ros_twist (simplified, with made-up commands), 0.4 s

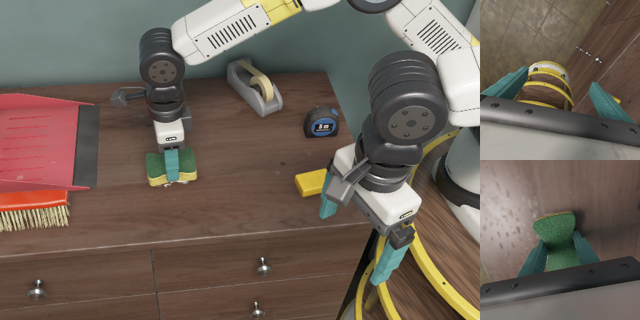R 625 -441 22, -1 0 -100, -26 -97 0, 46. L 510 -50 202, 0 0 -100, 0 -100 0, 110. Camera 870 220 810, -35 -57 -74, -88 48 5

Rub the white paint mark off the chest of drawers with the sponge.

right_twist: {linear: {x: 0.001, y: 0.000, z: -0.001}, angular: {x: 0.00, y: 0.00, z: 0.00}}
right_gripper: {position: 0.044}
left_twist: {linear: {x: 0.000, y: 0.000, z: 0.000}, angular: {x: 0.00, y: 0.00, z: 0.00}}
left_gripper: {position: 0.110}
